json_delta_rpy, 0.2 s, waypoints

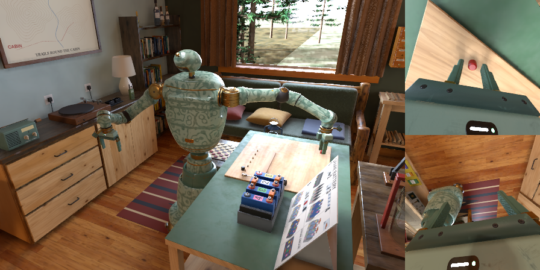R 374 -430 49, -9 0 -100, 0 -100 0, 110. L -47 784 34, 1 -1 -100, 95 32 1, 40. Base. Camera 1554 654 802, -85 -34 -41, -36 93 -2

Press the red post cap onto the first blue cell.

{"right": {"position": {"x": 0.0, "y": -0.5, "z": -0.2}, "rotation": {"roll": 0.0, "pitch": 0.5, "yaw": 0.0}}, "left": {"position": {"x": -1.0, "y": 0.2, "z": -4.2}, "rotation": {"roll": 0.1, "pitch": 0.1, "yaw": 0.0}}, "base": {"forward": -0.8, "left": 0.4, "turn_left": 0.0}}
